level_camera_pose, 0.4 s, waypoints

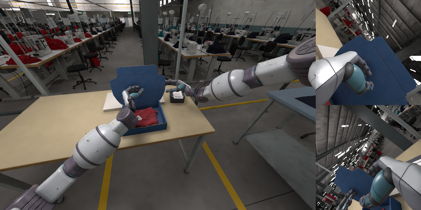R 61 369 653, -98 1 -19, -19 -2 98, 80, tips 22 7 153, 30 108 155, 6 108 154. L -125 367 613, 55 0 83, 83 0 -55, 20, tips 21 -38 153, 30 -78 154, 5 -78 154. Base. Camera 575, 0 63 77, 100 0 0
R515592413402501481481498598080t500500500i500500500m500500500 L469592403555500583583500445020t500500500i500500500m500500500 B500500500

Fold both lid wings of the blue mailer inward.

R515593413402501480480498598080 L469592403555501583583500445020m501500500 B501500500
